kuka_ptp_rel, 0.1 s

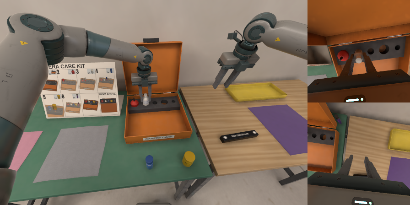R joints 103 55 -90 105 -88 90 -135, 628 -328 209, 20 2 -98, 10 -99 0, 47. L joints 107 12 -122 80 -67 67 -115, 675 46 74, 0 0 -100, 10 -99 0, 35. Torso joints 632. Base. Head 0 44. Camera 139 -2 561, 72 0 -69, 0 -100 0

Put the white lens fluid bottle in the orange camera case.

L: PTP_REL {A1 -0.53, A2 -0.08, A3 -0.12, A4 -0.06, A5 -0.42, A6 -0.37, A7 0.17}
L: GRIP(28.6)
